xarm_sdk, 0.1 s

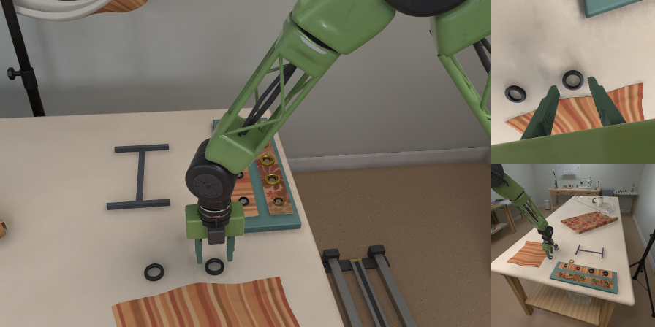R 741 208 31, 0 0 -100, -81 -58 0, 52. Base. Camera 418 741 784, 34 -70 -62, -88 -47 4
arm.set_servo_cartesian([741.2, 208.4, 31.0, -179.8, 0.1, -54.3])
arm.set_gripper_position(422)
base.move(0.0, 0.0, 0.0)

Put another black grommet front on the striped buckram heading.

arm.set_servo_cartesian([741.4, 209.4, 18.1, -179.9, 0.2, -54.3])
base.move(0.0, -0.2, 0.0)
